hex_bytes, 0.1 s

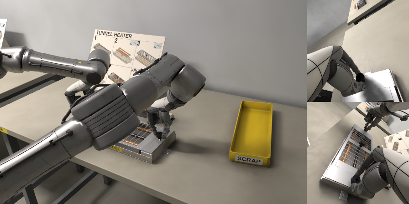R -12 542 828, 0 100 0, -76 0 65, 9, tips 16 33 134, 17 68 135, 7 48 68, -11 47 60. L -312 542 1020, 0 100 0, 97 0 -24, 10, tips 16 -32 134, 16 -68 136, 7 -48 68, -11 -46 60. Base. Camera 605, -3 46 89, 100 6 0

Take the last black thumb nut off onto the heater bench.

800800800800800800FFF800800800800800800800800800800800800800800800800800800FFF80080080080080080080080080080080180E800800800
